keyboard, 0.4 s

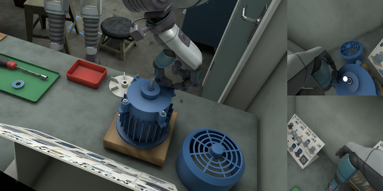R -382 256 434, 0 100 0, -4 0 -100, 119, tips 21 -14 152, 30 130 154, 6 130 155. L 129 440 445, -7 100 1, -99 -7 14, 0, tips 25 -46 133, 28 -70 136, 9 -56 79. Base. Camera 621, 9 73 67, 99 -12 0

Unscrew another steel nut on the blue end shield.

L> thumb -2 8 4 index -1 -10 5
